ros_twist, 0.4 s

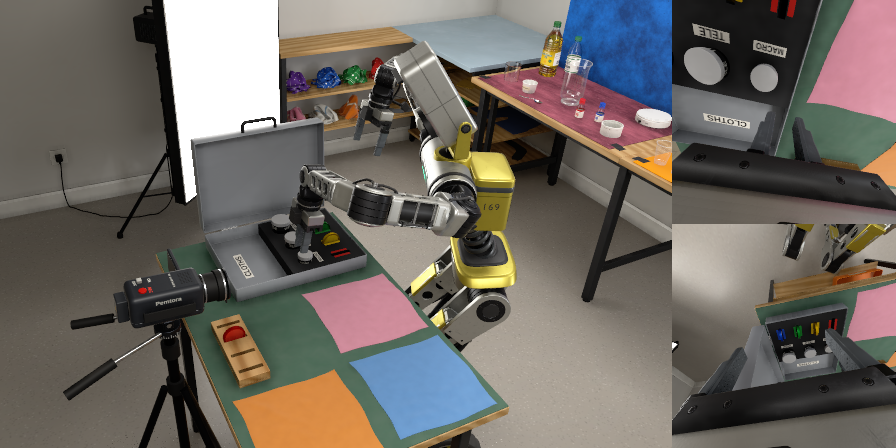R 267 -176 283, 22 13 -97, -49 87 1, 110. L 445 145 125, 15 8 -99, -46 89 0, 26. Base. Camera 350 1597 1130, 0 -84 -54, -100 -2 3

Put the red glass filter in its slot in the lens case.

right_twist: {linear: {x: 0.000, y: 0.000, z: 0.000}, angular: {x: 0.00, y: 0.00, z: 0.00}}
right_gripper: {position: 0.110}
left_twist: {linear: {x: 0.102, y: 0.187, z: 0.000}, angular: {x: 0.00, y: -0.01, z: -0.01}}
left_gripper: {position: 0.027}
cmd_vel: {linear: {x: 0.000, y: 0.000}, angular: {z: 0.000}}
